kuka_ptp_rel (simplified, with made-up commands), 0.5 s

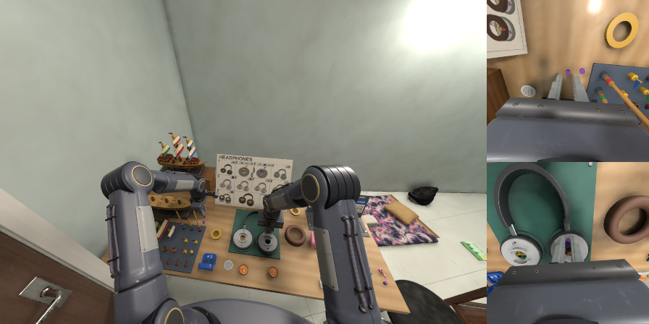R joints -26 58 -14 97 -13 33 30, 468 -59 59, 0 0 -100, 0 -100 0, 11. L joints 18 54 9 83 -39 45 -75, 538 289 52, 1 0 -100, -100 1 -1, 21. Torso joints 583. Base. Camera 59 12 808, 77 9 -63, 12 -99 0

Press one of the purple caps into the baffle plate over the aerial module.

R: PTP_REL {A1 0.65, A2 1.97, A3 -0.07, A4 -0.45, A5 -0.07, A6 -1.65, A7 -0.04}
R: GRIP(0.1)
L: PTP_REL {A1 0.00, A2 4.75, A3 -1.65, A4 -1.85, A5 -1.32, A6 -2.69, A7 0.92}
